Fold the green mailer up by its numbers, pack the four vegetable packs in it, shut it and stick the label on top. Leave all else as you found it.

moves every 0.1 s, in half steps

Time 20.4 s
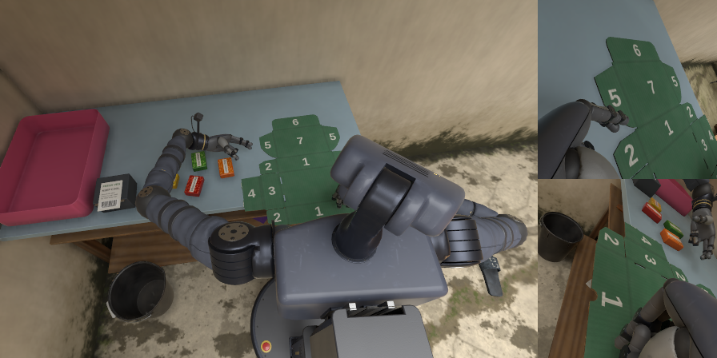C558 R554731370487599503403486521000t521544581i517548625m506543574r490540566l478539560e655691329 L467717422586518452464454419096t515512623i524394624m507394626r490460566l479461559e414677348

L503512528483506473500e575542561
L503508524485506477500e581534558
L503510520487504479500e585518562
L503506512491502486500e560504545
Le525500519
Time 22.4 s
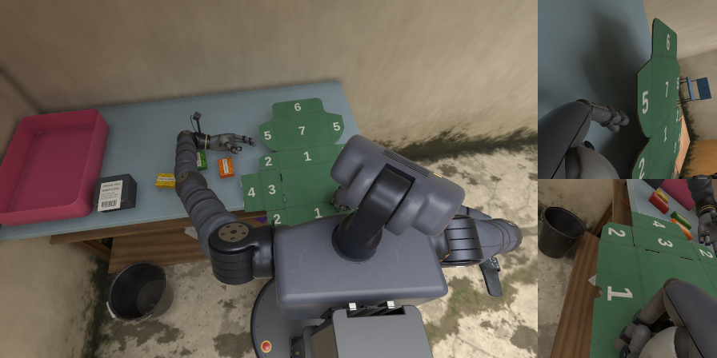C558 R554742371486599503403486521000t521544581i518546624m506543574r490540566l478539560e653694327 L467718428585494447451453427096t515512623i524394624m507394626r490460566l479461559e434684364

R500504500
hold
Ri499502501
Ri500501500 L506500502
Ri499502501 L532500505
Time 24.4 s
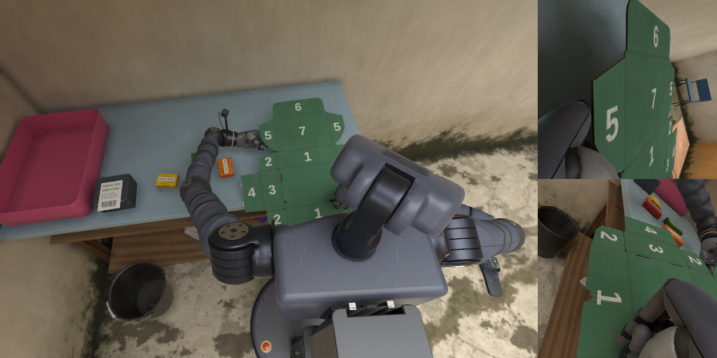C558 R554737372484598510404482520000t521544581i517550625m506543574r490540566l478539560e654692326 L493718431585494448451453426096t515512623i524394624m507394626r490460566l479461559e436689362

R487462525534508508500
R483470531537508510500i500499500
R482478537539508510500
R480490543536510508500
R478498549536512508500
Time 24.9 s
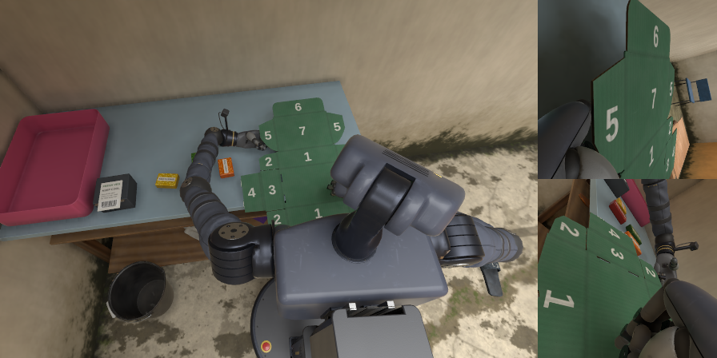C558 R549730383479588543407468519000t521544581i517548625m506543574r490540566l478539560e652698321 L493718431585494448451453426096t515512623i524394624m507394626r490460566l479461559e436689362

R478504549537514510500
R480506547532512508500
R487516531522508505500
R495526514 Li499499500
R498526502504500502500
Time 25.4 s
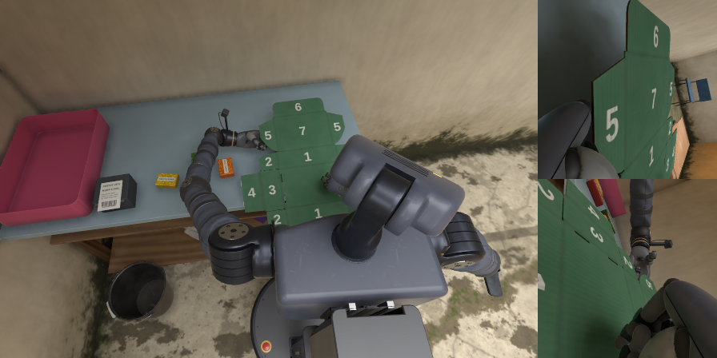C558 R545733393478574564411458518000t521544581i517548625m506543574r490540566l478539560e643709314 L493718431585494448451453426096t515512623i524394624m507394626r490460566l479461559e436689362

R500522500502500500500
R500522500
R500524498 Li501500500
R500530498
R500534498i500498499
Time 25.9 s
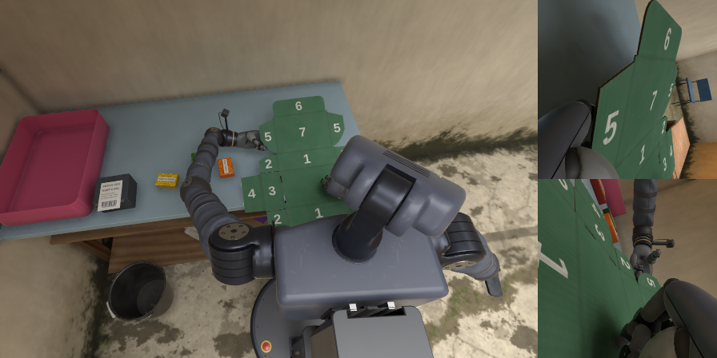C558 R545736394478572566411457517000t521544581i517550625m506543574r490540566l478539560e642709312 L493718431585494448451453427096t515512623i522394624m507394626r490460566l479461559e436689362

R498532498
Li502501500
Ri501493498 Li502501500r500499500
hold
L500500502i502499500
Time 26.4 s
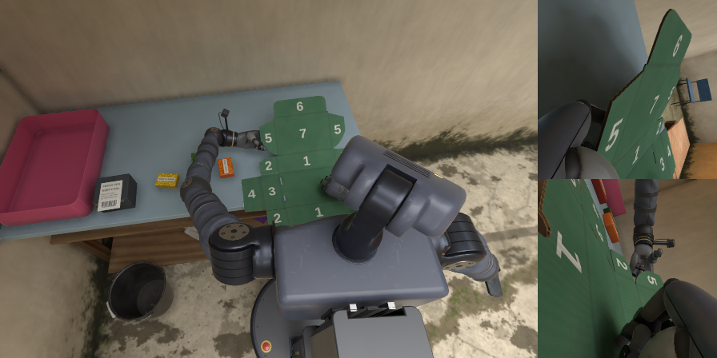C558 R545737394478571566412456517000t521544581i517550625m506543574r490540566l478539560e641710312 L493718431585494448451453427096t515512623i523396625m507394626r490460566l479461559e436689362

Ri501495498 Li502498499
L500500498504504500500i502497499r499500500
Ri501495498 L499500484514514499500
R500524498 L499502470522524497500
L500504462526530497500
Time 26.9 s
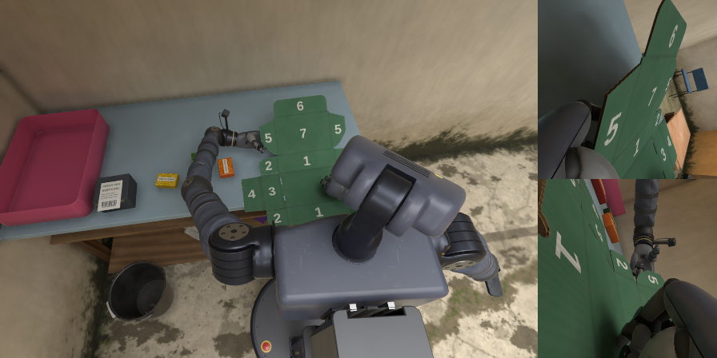C558 R545737394477571566412456517000t521544581i517550625m506543574r490540566l478539560e641710312 L493718427580498440444460427096t515512623i525391623m507394626r490460566l479461559e438689363

Ri501494498 L500504462526530499500
L502504460528528503500i500503501r501500500
Ri501493498 L502504458530526505500i500504502
L502506454532522507500i499505502
Ri501492497 L504508454532520507500i499505502
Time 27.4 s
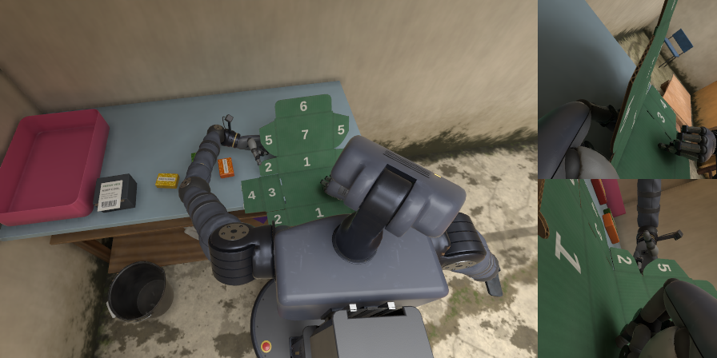C558 R545737393477571566412456517000t521544581i517550625m506543574r490540566l478539560e642710312 L492720417565516426430476433096t515512623i525391623m507394626r490460566l479461559e434689361

Ri501493497 L506508458532520508500i499507503
Ri501494498 L506508462533518510500
Ri501494498 L506508464535516512500i500507503
L504508466535514512500
Ri501495498 L504508466535512512500i500507503
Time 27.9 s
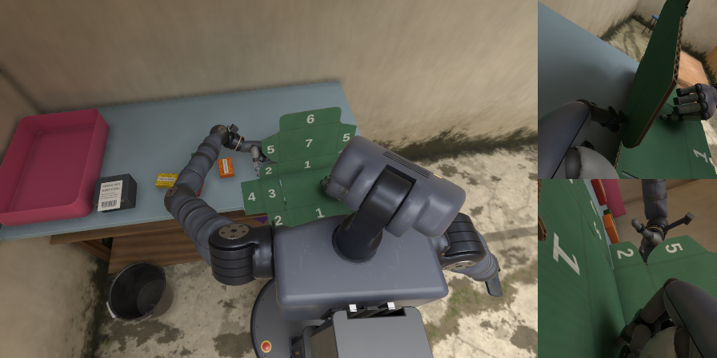C558 R545737393477571566412456517000t521544581i517548625m506543574r490540566l478539560e641710312 L493722407551545427421489439096t515512623i524393624m507394626r490460566l479461559e425688354

Ri501494498 L504510464533510512500
L504510466531508513500e463486470
Ri501495498 L505512470529506513500
Ri501494498 L503514474525506511500
L503516476520504509500i499505502
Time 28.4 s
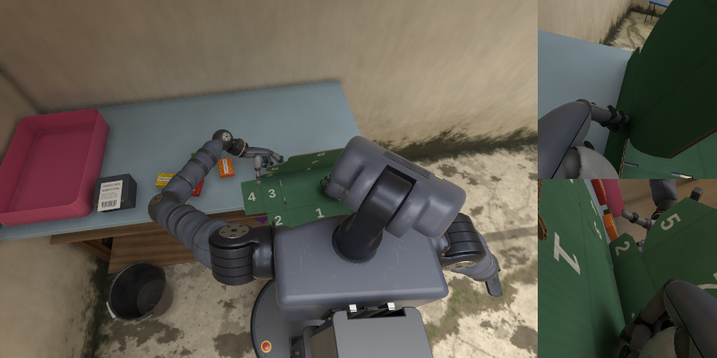C558 R545737393477571566412456517000t521544581i517548625m506543574r490540566l478539560e641710312 L494725399539571442417499444096t515512623i525394624m507394626r490460566l479461559e417685346

Ri501495498 L503516478518502507500
Ri501494498 L502512490512500503500
L495504520498496490500i498504501
Ri501495498 L490496549487492479500
Ri501494498 L491498560485488475500i499500500
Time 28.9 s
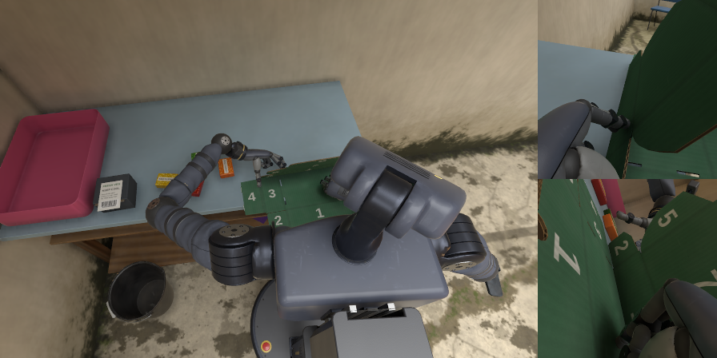C558 R545737393477571566412456517000t521544581i517549625m506543574r490540566l478539560e641710312 L494726401544572447419506442096t515512623i523400626m507394626r490460566l479461559e417687344

L491504560485486477500i500497499
Ri501495498 L487510559487484479500i501495499
R502522502i501494498 L478510553491482482500i501495499
R502516502i501494498 L466506540495480488500i501495499
R502508500i501495498 L451498522502480492500
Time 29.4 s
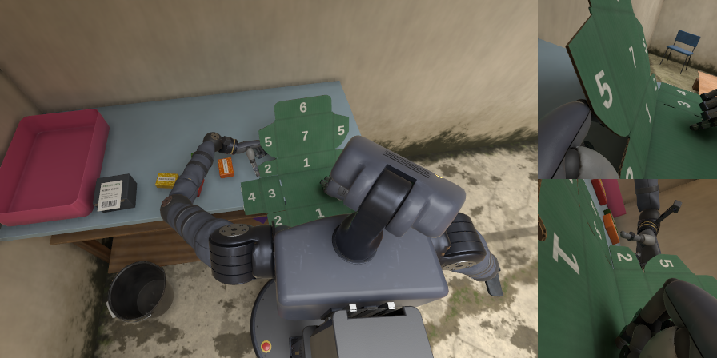C558 R545737393477572566412456517000t521544581i517548625m506543574r490540566l478539560e641710312 L489726414564557449431514429096t515512623i523395625m507394626r490460566l479461559e423692348

R504494500i501494498 L438486501508478496500e454488454
R502480502496500498500 L429478483512476499500
R500468508492500498500i501496498 L425472475514476501500
R495466518486498497500i500501500 L427472473514476501500
R492474532480496495500i499504501 L427474475514476499500
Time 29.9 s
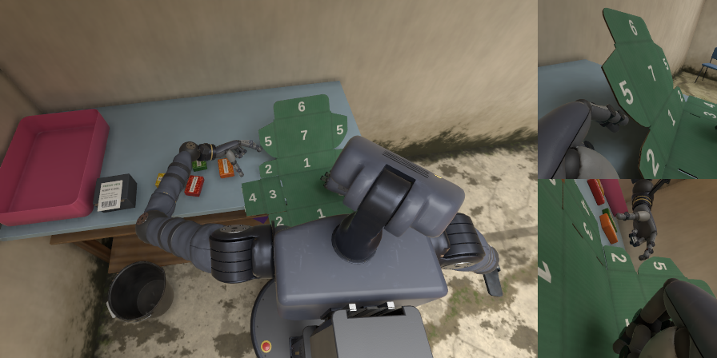C558 R545733394478575562411459519000t521544581i518542622m506543574r490540566l478539560e643708318 L473721412573560468446522419096t515512623i523394624m507394626r490460566l479461559e409687331

R492478542476496495500i499504502 L437478477512480499500
R492478544472496495500i500501501 L463488488
R490476545472496493500i500500501
R490478545472496493500i500501500 L500500502500500500500
R492480538476496495500
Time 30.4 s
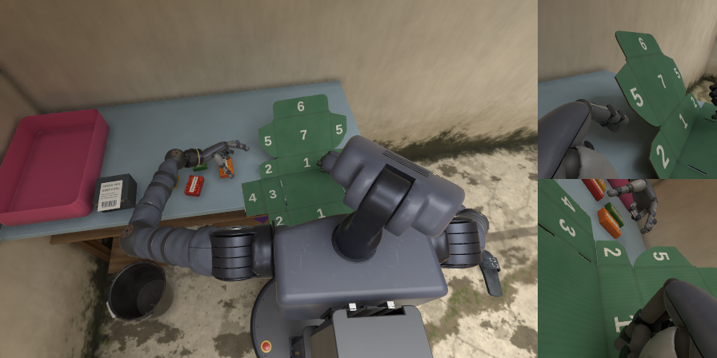C558 R542726406481590539408470525000t521544581i518546624m506543574r490540566l478539560e640702341 L463718410576562480455528415096t515512623i523394624m507394626r490460566l479461559e404684323

R495486522
hold
R500500498500500500500 L502500498
hold
R500502500 B498500500
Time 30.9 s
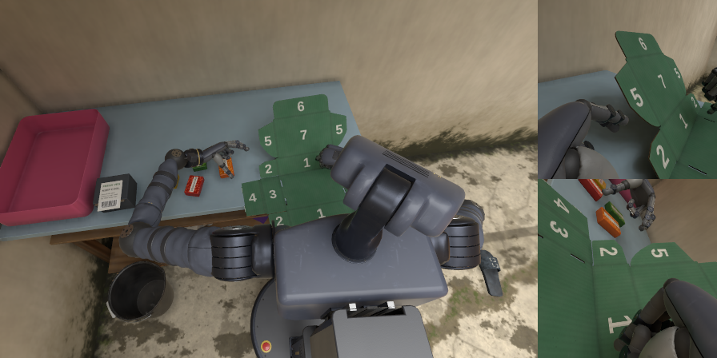C558 R541725408482592534407472526000t521544581i518546624m506543574r490540566l478539560e639700346 L463718409576562480455528415096t515512623i523394624m507394626r490460566l479461559e404684323

B488500500
B472500500
B458500500
B451500500
B452500500
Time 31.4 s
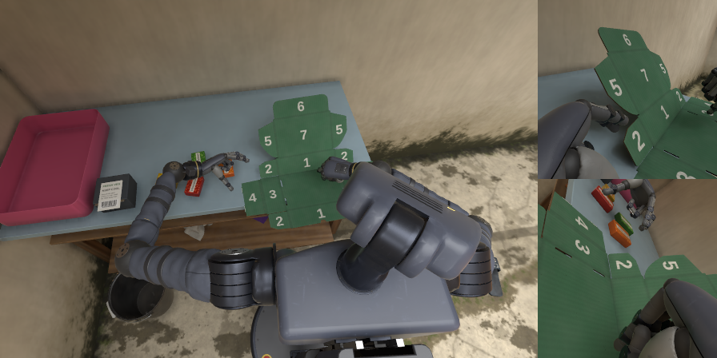C558 R542725392482592534407472525000t521544581i518546624m506543574r490540566l478539560e639700330 L463717393576562480455528415096t515512623i523394624m507394626r490460566l479461559e405684307

Ri500502501 B462500500
B477500500
hold
Ri499501500
hold
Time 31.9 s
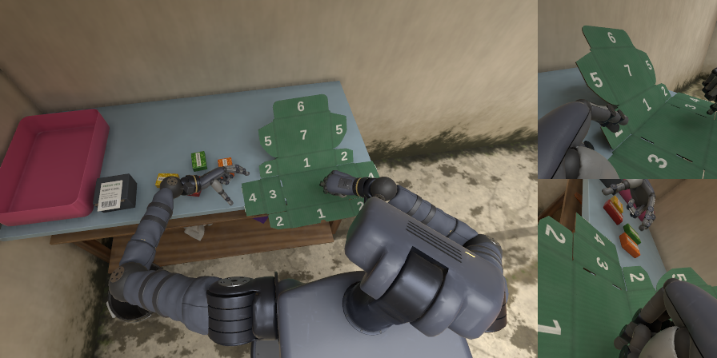C558 R543725381482592534407472526000t521544581i518547624m506543574r490540566l478539560e640700318 L464718382576562481455528415096t515512623i523394624m507394626r490460566l479461559e405684296

hold
hold
hold
hold
hold
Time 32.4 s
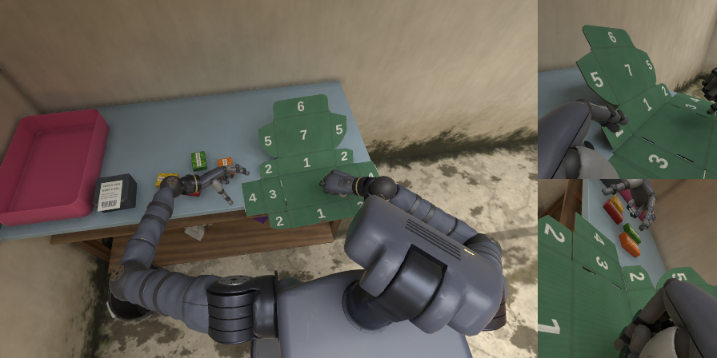C558 R543725382482592534407472526000t521544581i518546624m506543574r490540566l478539560e640700319 L464718383576562480455528415096t515512623i523394624m507394626r490460566l479461559e405684296

hold
hold
R499508522484500497500 L511502477514492495500t500493501i500512501m500507499
R496518544468500495500 L522508457526484489500t500489501i500516501m500512499e490514424
R495518554462498494500 L526512447531482487500t500487501i500514501m500512500e504534408
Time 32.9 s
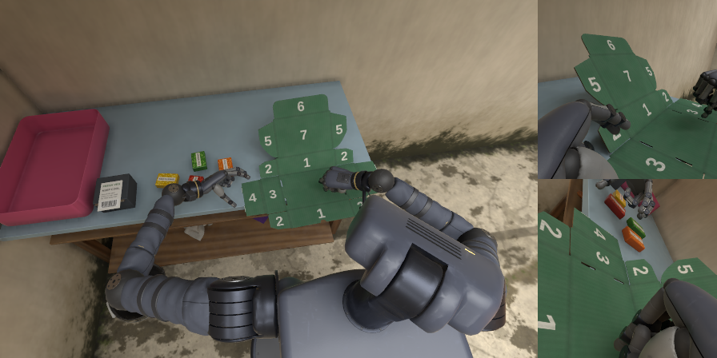C558 R542727386483596523407477528000t521544581i518546624m506543574r490540566l478539560e637699324 L466718379579561490461537416088t515506624i523405625m507400625r490460566l479461559e404685288

R495518554462498494500 L526510447531482487500t500487500i500505500m500513500e524556405
R497518554462500494500 L528510447531480487500t500495500i500506500m500506500e543572400
R496520550464500494500 L528510449531480487500t500494500m500505500e565584399
R496520538472500495500 L526512449531480487500t500496500i500501500m500501500e586584402
R497524526480500497500 L526512447531482487500t500488500i500503500m500505500r500500498l500500499e594574410
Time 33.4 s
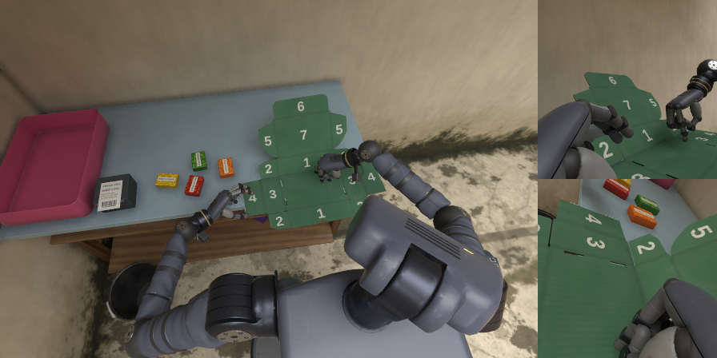C558 R541732398488599490406492533000t521544581i518546624m506543574r490540566l478539560e623695339 L473720366584549522482564426065t515494624i523414625m506412625r490460566l479461559e417703262

R501526512 L528512447531482487500t500498500i500502500m500501500r499500500l500501500e596562417
R502526504498500498500 L530512449531480489500t500493500i500505500m500505500r500500499l500500499e603552425
R502528500 L538516452532480491500t500504500i500499500m500500501r500500501l500500501e609544435
R500526500 L550520454532482493500
R502526500i500502501 L568528459530482495500m500499500
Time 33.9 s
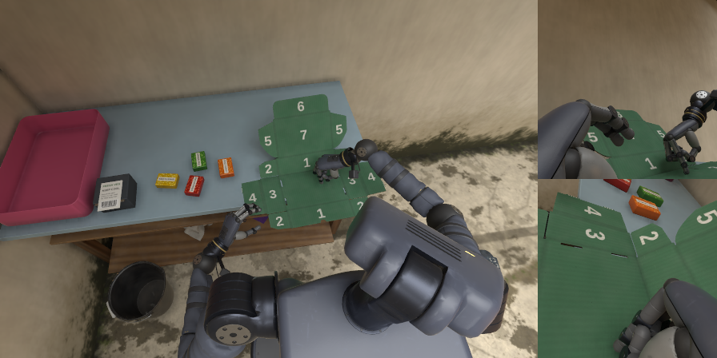C558 R541737399489598486406494533000t521543580i518543623m506543574r490540566l478539560e620696340 L482724353581530549501585447059t515490624i523416625m506415626r490460566l478461559e446716242

L583536466526480499500e616520463
R506526498 L593540474524482501500e607512473
Rt500501500i499505502 L597542483520484503500e604510489
Ri499506502 L597538510514488503500e587516514
Ri498507502 L592534534
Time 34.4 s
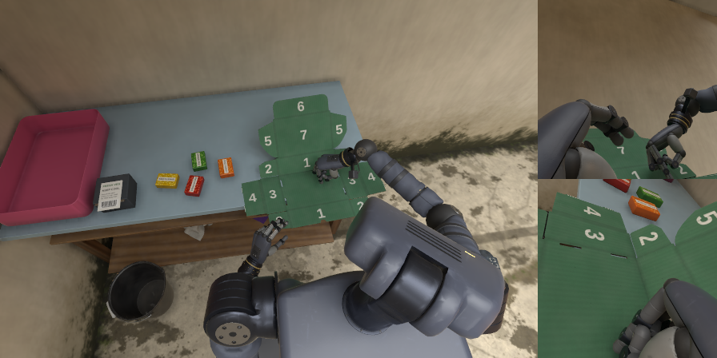C558 R541737399488598486406493533000t521544580i518543623m506543574r490540566l478539560e619696340 L506733348572518567508594466062t515491624i523415625m506415625r490460566l478461560e475721237

Ri498507502 L574520551502500500500
L553506556e514520547
Ri498508503 L532486549e486514535
Ri498509503 L518468535e481508519
L507454524e484502505
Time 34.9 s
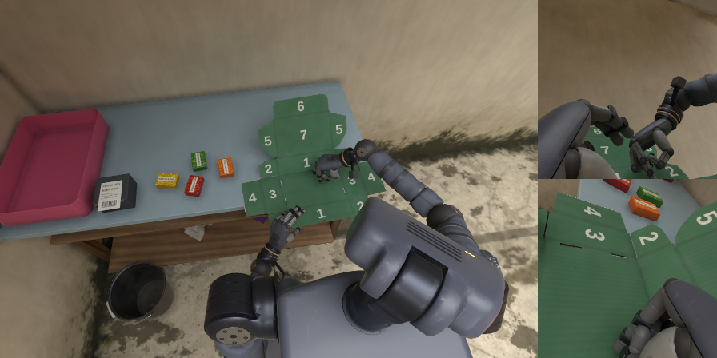C558 R541737399488598486406493533000t521543581i518543623m506543574r490540566l478539560e620696340 L519733359572517567508594467062t515492624i523415625m506415625r490460566l478461560e479725247

Ri498510503 L501446518498500500500
Ri498512504 L495446524496504500500
Ri498513504 L494450534494506498500t500493500
L492458548490506498500t500490500
Ri498513504 L491468556488508499500t500488500
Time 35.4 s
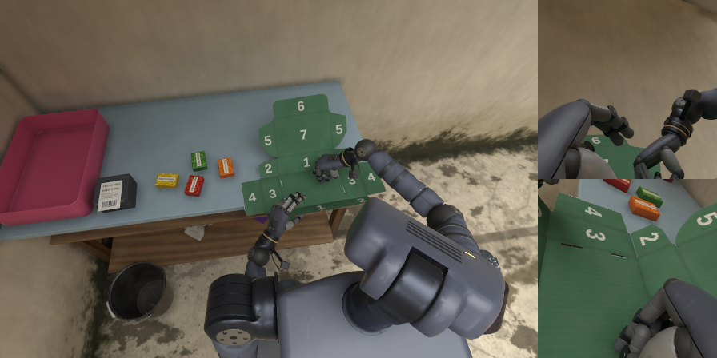C558 R541737399488598486406493533000t521544580i518545623m506543574r490540566l478539560e620696340 L519720366574521564506592462069t515499624i523415625m506415625r490460566l478461560e471726252

L491482562486508499500t500487500e441508565
Ri497513504 L491492562486508499500t499487500
Ri497514504 L491502556488506499500t499487500
L492508550492504500500t499488500
Ri497514504 L494512538t498489500
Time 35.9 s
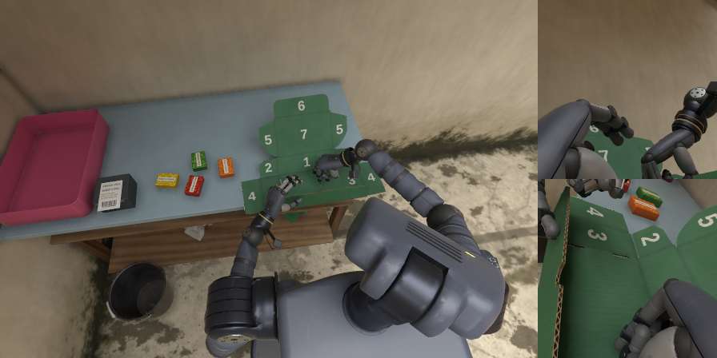C558 R541737399488598486406493533000t521544580i517546624m506543574r490540566l478539560e620696340 L517717379579527555504587452062t518491624i523415625m506415625r490460566l478461560e458727267

L493514530498498500500t496491500
L493516526498498500500
Ri497514504 L495514520496500500500t494496500
Ri497515504 L500502494490502500500t493498500
L504492464484506501500t493500500
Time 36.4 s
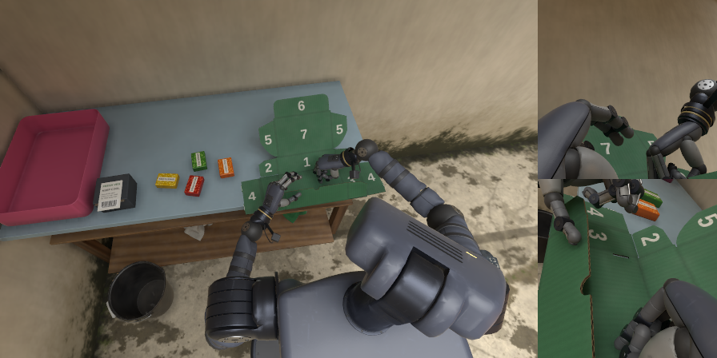C558 R541737399488598486406493533000t521544580i517547624m506543574r490540566l478539560e620696340 L516719382579529553504585448055t517485625i523415625m506415625r490460566l478461560e456727270

Ri497514503 L497496446482508499500t494502500
L485508445480508499500t495504500
Ri497516504 L470516455480508499500t497505500
Ri498513504 L454518468482508501500t499504500
L443518481484506501500t501504500
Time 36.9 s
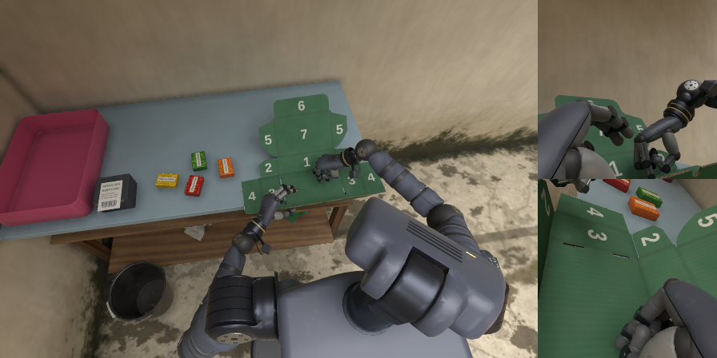C558 R541737399488598486406493533000t521544580i517547624m506543574r490540566l478539560e620696340 L511720368583537542500575434060t511489625i523415625m506415625r490460566l478461560e440720261

Ri497516504 L435520489486506501500t503502500
Ri497515503 L432520491486508499500t504502500e447466490
L436518491486508499500
Ri497516504 L460512496
Ri498511504
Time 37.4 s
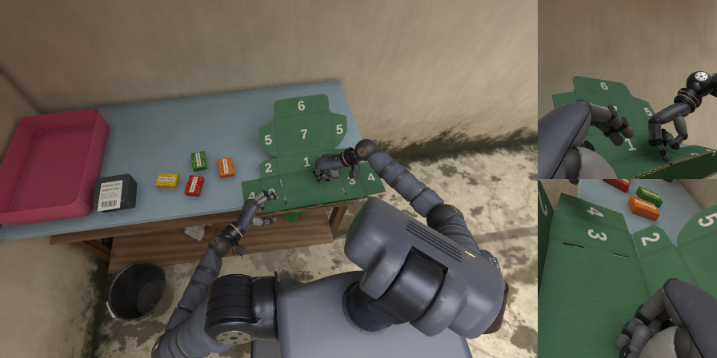C558 R541737399488598486406493533000t521544580i517548623m506543574r490540566l478539560e620696340 L495724364585541533496567426062t515492625i523415625m506415625r490460566l478461560e429712258

Ri498510503
Ri498509503
Ri498511503
Ri498512504
Ri498510503 L500504504
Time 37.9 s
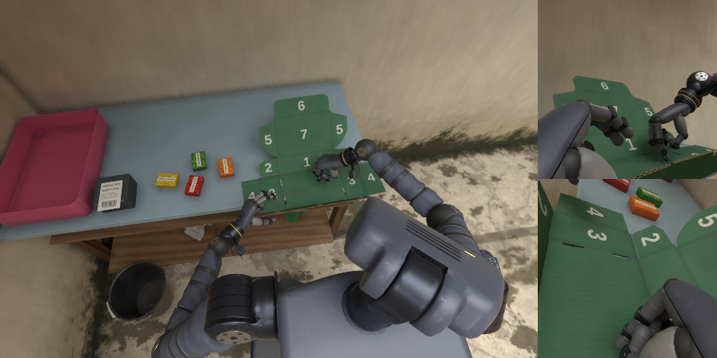C558 R541737400488598486406493533000t521544580i518547623m506543574r490540566l478539560e620696340 L495724364585541533496567426062t515492625i523415625m506415625r490460566l478461560e429712258

Ri499505502 L500504506
Ri499507502
Ri499503501
Ri499506502
Ri500501501
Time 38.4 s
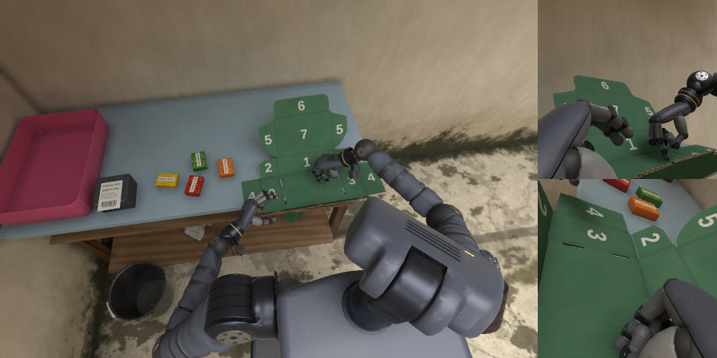C558 R540737400488598486406493533000t521544580i518546623m506543574r490540566l478539560e619696340 L495725365585541533496567426062t515492625i523415625m506415625r490460566l478461560e429713259

Ri499505502 L499498516
Ri500499500 L496492542498502502500
Ri500501501 L497486560498504502500
L507480566
Ri500499500 L523480561t499499500e495502566
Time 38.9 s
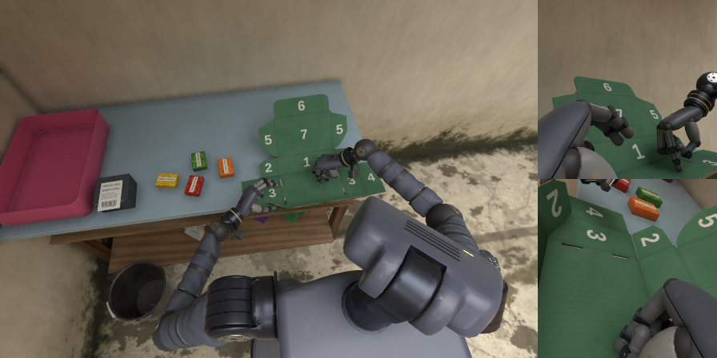C558 R540737400488598487406493533000t521544580i518544623m506543574r490540566l478539560e619696340 L495722375585542531494567426064t516494625i523415625m506415625r490460566l478461560e426713270

Ri500497499 L539484554t499498500e503504562
L550494544t499497500e513508553
Ri501496498 L560502531e522514543
Ri500497499 L565508517e527518531
Ri500498499 L564512503t500497500e531520515
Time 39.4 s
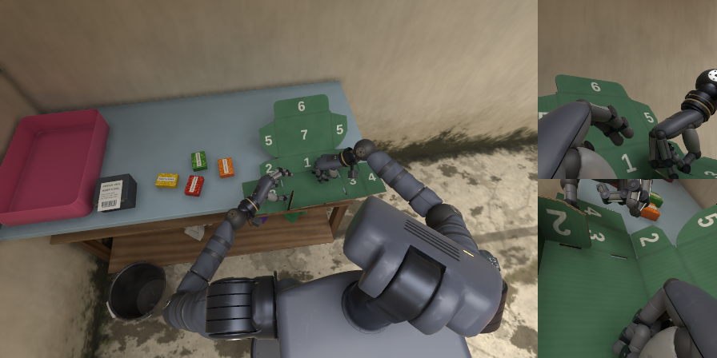C558 R540737400488598486406493533000t521544580i519540621m506543574r490540566l478539560e619696340 L508720385585542531494567426062t514492625i523415625m506415625r490460566l478461560e430715283

Ri500501500 L556516489e528518501
Ri500502500 L541518484e524516491
Ri500502500 L529518483e519512485
Ri499503501 L523518481t501501499e517512481
Ri499504501 L506508494e506504492
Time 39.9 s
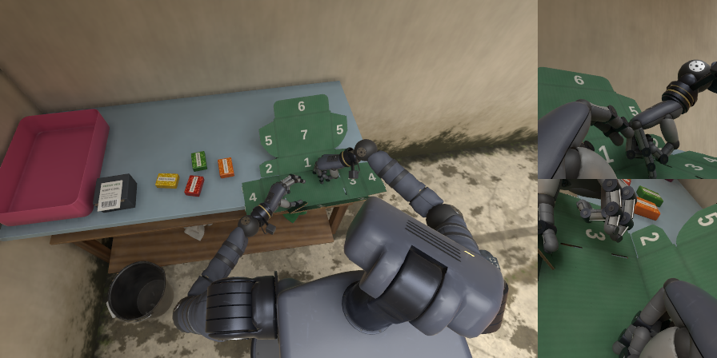C558 R541737399489598486406494533000t521543581i518542622m506543574r490540566l478539560e620696340 L519724380585542531494567426060t514489624i523415625m506415625r490460566l478461560e436719281

Ri499505501 L471486521t501502500e481488513
Ri499505501 L438474535t501503500e463476518
Ri499506502 L419478522e458472500
Ri499507502 L418486502498500500500t500501500e459474480
Ri498508502 L423496488494498500500e458472468
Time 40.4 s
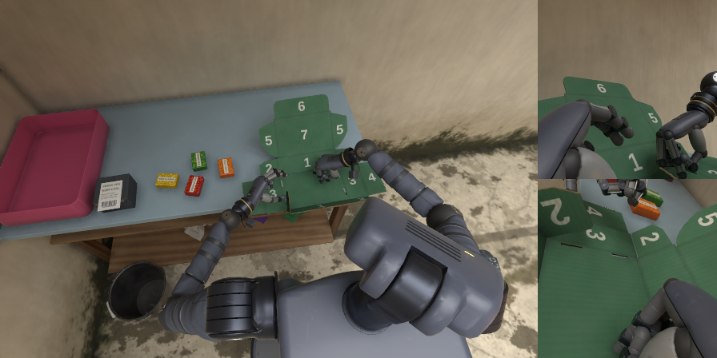C558 R541737399489598486406494533000t521543581i518542622m506543574r490540566l478539560e620696340 L502719383585543531494566425062t515492624i523415625m506415625r490460566l478461560e428714281

Ri498508503 L432502491486494503500
Ri498509503 L441502513476492507500
L445500533468490507500
Ri498509503 L448498540464486510500
Ri498510503 L452500536466486510500
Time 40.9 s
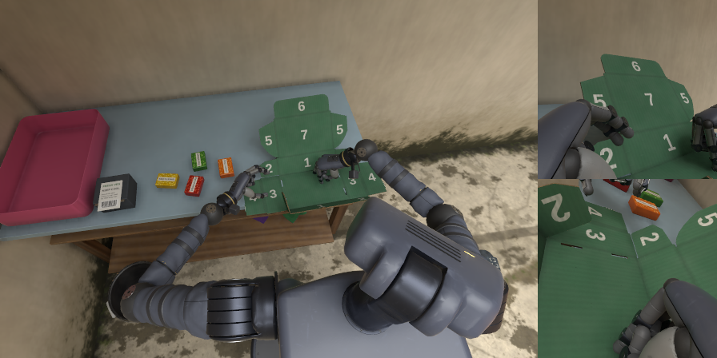C558 R541737399489598486406494533000t521543581i518543623m506543574r490540566l478539560e620696340 L486719388579555527498545411062t515492624i523415625m506415625r490460566l478461560e410695285

Ri498511503 L457500532472488507500
Ri498509503 L465500528476492507500
L469500525478492507500
Ri498509503 L471504525478492505500
Ri498512503 L475508523480492505500
